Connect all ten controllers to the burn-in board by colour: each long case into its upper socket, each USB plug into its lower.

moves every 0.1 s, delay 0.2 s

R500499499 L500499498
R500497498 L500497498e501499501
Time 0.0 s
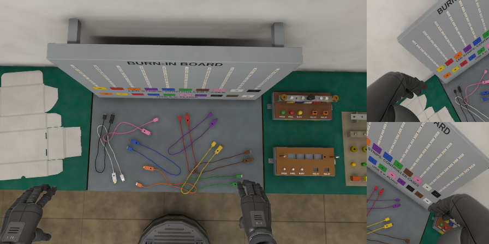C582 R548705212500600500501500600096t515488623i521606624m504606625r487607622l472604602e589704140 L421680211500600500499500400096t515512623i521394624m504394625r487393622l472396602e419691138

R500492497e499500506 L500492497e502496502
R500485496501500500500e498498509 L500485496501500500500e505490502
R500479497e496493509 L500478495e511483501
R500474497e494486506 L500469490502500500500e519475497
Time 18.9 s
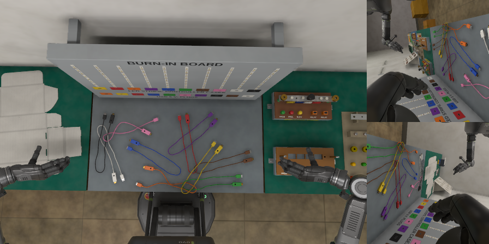C582 R608754247466559574409500458092t515488623i519606624m504585623r487592623l472599605e628736153 L386753247534559573409500542096t515512623i521394624m504394625r487393622l472396602e363732152

Rr501496474l502487464
Rl500500483
hold
R494502501t500505501i500495501r500500498l500501497
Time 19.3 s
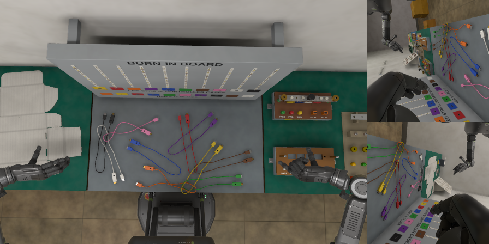C582 R608754247466559574409500458071t515488623i516605624m506544576r490540569l479538565e628735153 L386753247534559573409500542096t515512623i521394624m504394625r487393622l472396602e363732152

R483506502500499500500t500511501i500489501
R471511503500497500500t500512501i500488501
R461515504500496500500t500513500i500488500e499503500
R454517505500495500500t500512500i500487500e500501502
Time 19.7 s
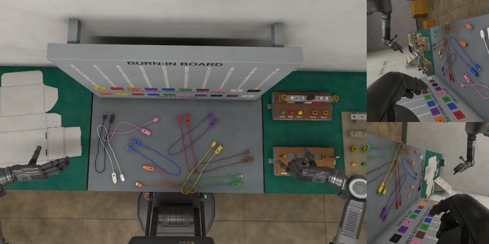C582 R606755247466559573409500458063t515493624i515599625m506543575r490540566l478539560e627736152 L386753247534559573409500542096t515512623i521394624m504394625r487393622l472396602e363732152

R447520505500494500500t500513500i500487500e501500506
R443521505500493500500t500513500i500487500e501500511
R442522505500492500500t500511500i500488500e503498515
R443521506500492500500t500509500i500490500
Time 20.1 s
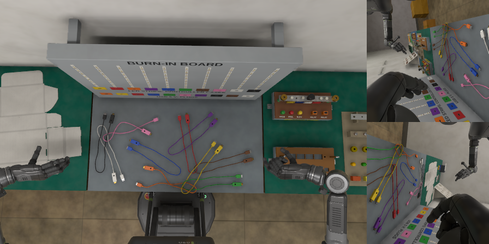C582 R589761248462559571412500452039t515509624i515582625m506543575r490540566l478539560e627737153 L386753247534559573409500542096t515512623i521394624m504394625r487393622l472396602e363732152

R443521506500491501500t500508500i500496500
R443521506500491501500t500501500i500497500m500500499
R443521505500491500500t501511498i501486497m500500498r500500498l501500498
R443521505500490500500t500502500i500499500m500501500r500500501l501500500
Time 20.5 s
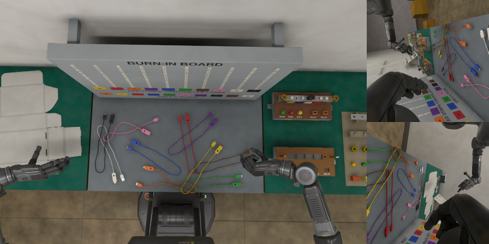C582 R565770250454559567418500443020t515522624i516570625m506543575r490540566l478539560e628737161 L386753247534559573409500542096t515512623i521394624m504394625r487393622l472396602e363732152

R443521505500490500500t501511498i501492498m500500499r500500499l501500499
R443522506500490500500t499497501i499507502m500500501r500500501l500500501
R444521505500490500500i499505501
R444521505500490500500
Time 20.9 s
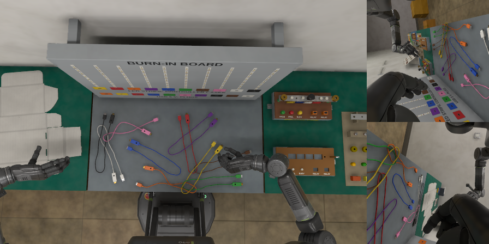C582 R540779251445559559427500432008t516530623i516562624m506543573r490540565l479539559e618754177 L386753247534559573409500542096t515512623i521394624m504394625r487393622l472396602e363732152

R443521505500490500500
R444521505500490500500
R444521505500490501500
R445521505500490500500
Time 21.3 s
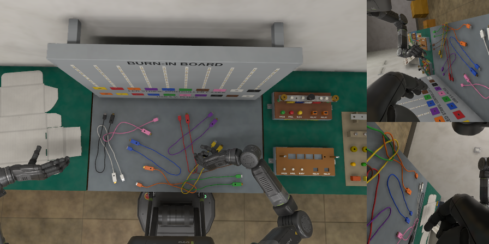C582 R520787253439559552435500424016t515525625i515569625m506543574r490540566l479539560e607763186 L386754247534559573409500542096t515512623i521394624m504394625r487393622l472396602e363732152

R444521505500491500500
R444521504500492500500
R444521504500492500500
R445521505500492500500
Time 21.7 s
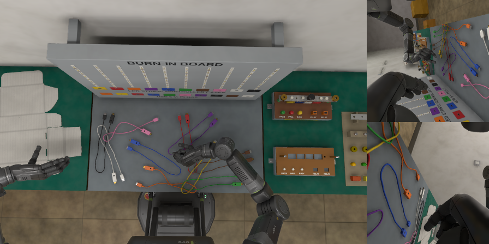C582 R497795254432559544446500416016t515525625i515569625m506543574r490540566l479539560e590771198 L385754247534559573409500542096t515512623i521394624m504394625r487393622l472396602e363732152

R447520506500493500500
R449521507500494500500
R455519509500496500500
R462517510500497500500
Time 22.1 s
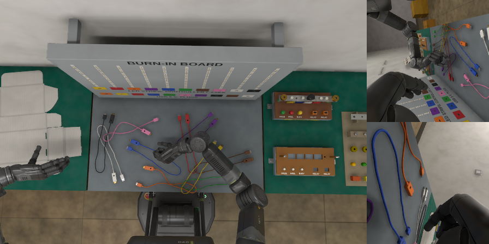C582 R474804255428559536456500410016t515525625i515569625m506543574r490540566l479539560e571775207 L385754247534559573409500542096t515512623i521394624m504394625r487393622l472396602e363732152

R469515511500497500500
R475513510
R480510509
R487507505
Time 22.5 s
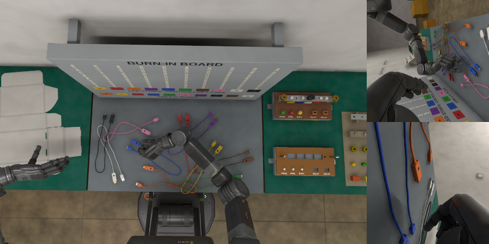C582 R458811259426559532461500408016t515525625i515569625m506543574r490540566l479539560e554773213 L385754247534559573409500542096t515512623i521394624m504394625r487393622l472396602e363732152

hold
R500500501
hold
hold
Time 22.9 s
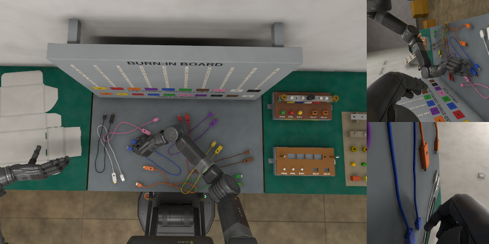C582 R452815261426559531462500408016t515525625i515569625m506543574r490540566l479539560e546771215 L385754247534559573409500542096t515512623i521394624m504394625r487393622l472396602e363732151

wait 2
R501499499
R501499498
hold
R501499499
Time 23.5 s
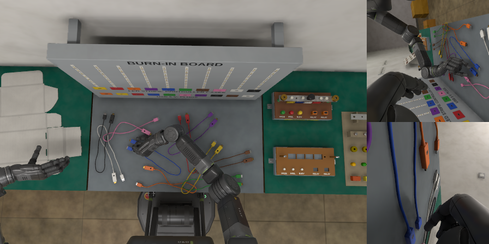C582 R452814261426559531461500408016t515525625i515569625m506543574r490540566l479539560e546771215 L385754247534559573409500542096t515512623i521394624m504394625r487393622l472396602e363732151

hold
hold
R501500500t500502500i500499500
R501502500t501510498i501492498m500500499r500500499l500500499
R501505500t500503500i500498500m499500500r500501500l501500500
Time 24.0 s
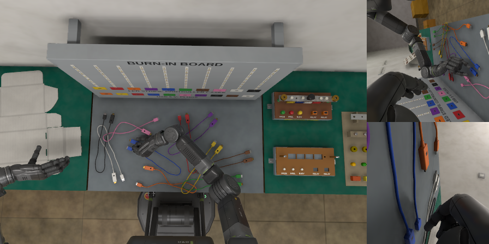C582 R452814261426559531461500408016t515525625i515569625m506543574r490540566l479539560e547771215 L385754247534559573409500542096t515512623i521394624m504394625r487393622l472396602e363732151

R501506501t500506499i500495499
R502506501500500501500t501513496i501488496m500500497r500500498l500501498
R501505500t500501500i500499500m501500500r500499500l500500501
R501505500t499494502i499505502m500500501r500500501l500500501e500498502
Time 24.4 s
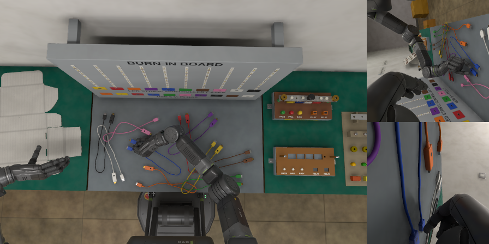C582 R452817261426559531461500408006t515532624i516563624m506543574r490541566l479539559e546771214 L385754247534559573409500542096t515512623i521394624m504394625r487393622l472396602e363732151

R501505500e500497504
R502506501t500492502e500497504
R500498499t502494501e498501498
hold
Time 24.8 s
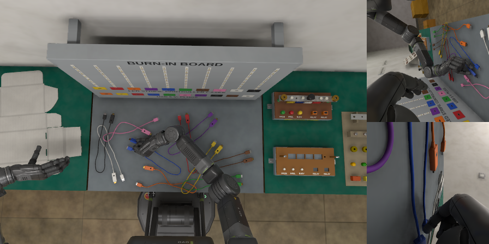C582 R452818261425558531461500408009t513530624i515565625m506543574r490540566l479539560e546771215 L386753247534559573409500542096t515512623i521394624m504394625r487393622l472396602e363732152

Rt503499500
Rt501501499
Rt500502499
hold
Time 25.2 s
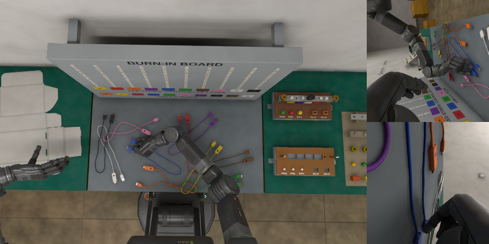C582 R452818261425559531461500408013t516526625i515565626m506543574r490540566l479539560e546771215 L385754247534559573409500542096t515512623i521394624m504394625r487393622l472396602e363732152

R502500500t499505500i500495500
R503501500
Ri501494500
Ri501494500
Rt501499500i501494500
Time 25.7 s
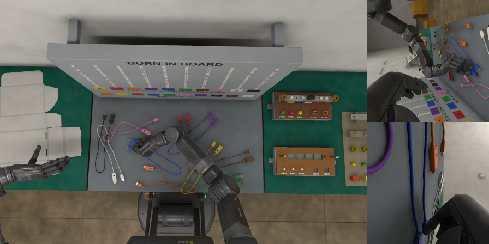C582 R452818261425559531461500408006t515531624i515561626m506543574r490540566l479539560e546771214 L385754247534559573409500542096t515512623i521394624m504394625r487393622l472396602e363732151

Rt501503499i500497499
Rt501509498i501494497m500500498r500500498l500500498
R501500500t501512497i501492496m500500497r500500497l501500497
Rr500500497
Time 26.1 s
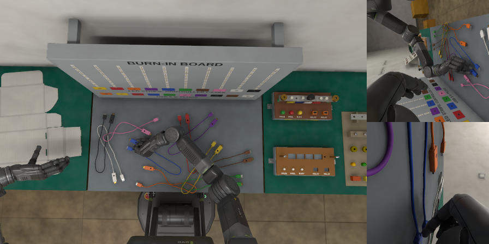C582 R452818261425559531461500408005t515531624i516558626m506543574r490540566l479539560e546772214 L385754247534559573409500542096t515512623i521394624m504394625r487393622l472396602e363732151

Rt502510497i502490497m500500497r500500497l501500497
Rt502507498i501492498m500500497r500500497
Rt502506498i501492497m500500497r500500497l500500498
Rt502508498i501491497m500500497r500500497l500500498
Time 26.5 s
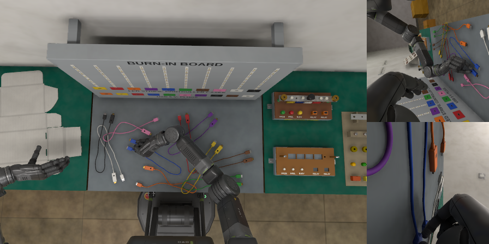C582 R452818261425558531461500408000t514536623i516556625m506544570r490540562l479539556e546772214 L385754247534559573409500542096t515512623i521394624m504394625r487393622l472396602e363732151

R501499500t503509497i502490496m500500497l500500498
R502491500m500500497r500501497l500501498
R502483501500501499500t503510497m500500497l500501498
R503478502502503499500t502507498i501494498m500500497
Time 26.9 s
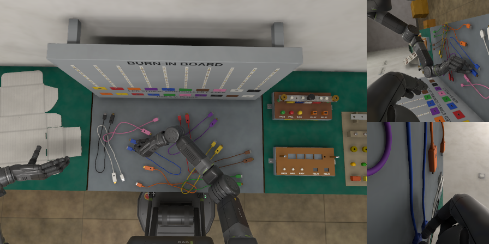C582 R452818261425559531461500408000t514537623i517553624m506544567r490540559l479540554e546772214 L385754247534559573409500542096t515512623i521394624m504394625r487393622l472396602e363732151

R504477503505506498500i501495498m500501498r499501499l500501499
R507480504507510497500t500496502i499506502m500500510r500499509l500499507
R506487503505509497500t500499502i499502502r500499509
Ri499502502
